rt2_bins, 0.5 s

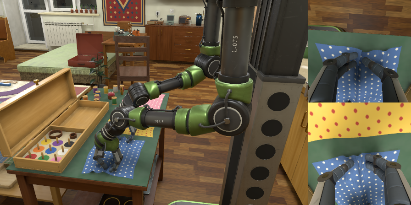R 419 -69 777, 1 1 -100, -100 5 -1, 25, tips 0 -22 145, 12 21 146, -12 21 146. L 428 130 776, 0 0 -100, 100 -5 1, 10, tips 0 14 144, 12 -12 145, -12 -14 146. Base. Camera 173 804 1371, 11 -90 -42, -99 -13 1

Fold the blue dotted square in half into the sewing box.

0 129 128 129 128 128 128 181 128 126 128 128 130 128 128 128 128 129 128 129 128 128 128 205 128 130 129 128 125 129 128 125 129 128 128 128
